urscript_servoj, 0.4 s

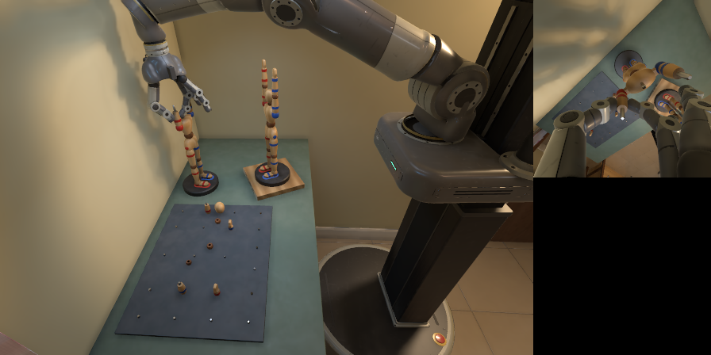R joints -7 57 -47 57 8 96 77, 742 -168 330, -1 -1 -100, -73 -68 2, 13, tips 0 -20 174, 30 101 174, 0 17 177, -30 95 176. Torso joints 820. Base. Camera 432 596 692, 4 -77 -63, -100 -2 -4
servoj([-0.1301, 0.9862, -0.8128, 0.9973, 0.1395, 1.6716, 1.3513])
rq_move(233)
set_thumb([0.000, -0.020, 0.174])
set_index([0.030, 0.101, 0.174])
set_middle([0.000, 0.017, 0.177])
set_ring([-0.030, 0.095, 0.176])
set_torso([0.820])
set_base([0.000, 0.000, 0.0000])

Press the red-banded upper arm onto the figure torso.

servoj([-0.1274, 0.9840, -0.8119, 0.9922, 0.1287, 1.6849, 1.3468])
rq_move(255)
set_thumb([0.000, 0.000, 0.165])
set_index([0.030, 0.100, 0.174])
set_middle([0.000, -0.014, 0.162])
set_torso([0.819])
